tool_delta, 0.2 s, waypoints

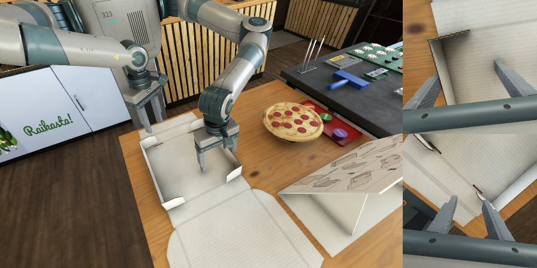R -205 484 525, 0 100 -3, -46 -2 -89, 53. L 24 556 396, 2 100 1, -89 2 -45, 101. Base. Camera 571, -4 72 69, 100 6 0

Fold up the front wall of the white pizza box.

R500477499499501475500 L499500511504499500501 B500500500
